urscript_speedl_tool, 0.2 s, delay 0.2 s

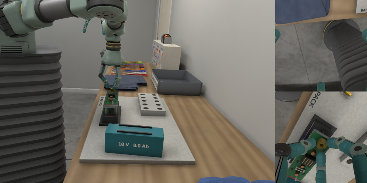R -93 252 866, 0 100 0, 99 0 12, 22, tips 0 -19 147, 17 10 147, -17 9 147. L -212 48 1219, 0 100 0, 47 0 -88, 142, tips 0 82 147, 71 -41 147, -71 -41 147. Base. Camera 379, 2 30 95, 100 -6 0

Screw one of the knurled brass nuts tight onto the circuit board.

speedl(in_tool([-0.001, -0.002, 0.024, 0.01, 0.00, -0.23]), a=5) # right
rq_move(226) # right
set_thumb([0.000, 0.025, 0.000]) # right
set_index([-0.021, -0.010, 0.000]) # right
set_middle([0.024, -0.011, 0.000]) # right
speedl(in_tool([0.000, 0.000, 0.000, 0.00, 0.00, 0.00]), a=5) # left
rq_move(0) # left
set_thumb([0.000, 0.000, 0.000]) # left
set_index([0.000, 0.000, 0.000]) # left
set_middle([0.000, 0.000, 0.000]) # left
set_base([0.000, 0.000, 0.00])
